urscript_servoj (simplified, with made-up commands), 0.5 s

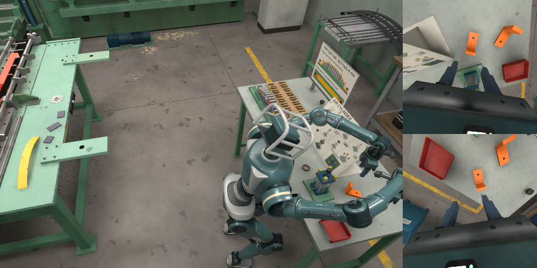R joints 134 30 -126 74 -52 93 66, 517 -228 1082, -1 0 -100, 57 82 -1, 54. L joints 123 -6 -114 51 -48 93 27, 516 -38 1061, 0 1 -100, -38 -92 -1, 54. Torso joints 308. Base. Camera -345 -823 2229, 3 68 -73, 100 -5 -1
right: servoj([2.3399, 0.5291, -2.1999, 1.2832, -0.9069, 1.6144, 1.1596])
right: rq_move(129)
left: servoj([2.1465, -0.0988, -1.9915, 0.8824, -0.8434, 1.6164, 0.4761])
left: rq_move(130)
set_torso([0.308])
set_base([0.000, 0.000, 0.0000])

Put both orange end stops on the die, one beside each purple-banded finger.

right: servoj([2.1024, 0.4870, -2.1929, 1.2447, -1.0119, 1.4289, 1.1795])
left: servoj([2.0434, -0.0590, -2.0433, 1.0710, -0.9160, 1.4150, 0.5568])
set_base([0.000, 0.000, 0.0001])
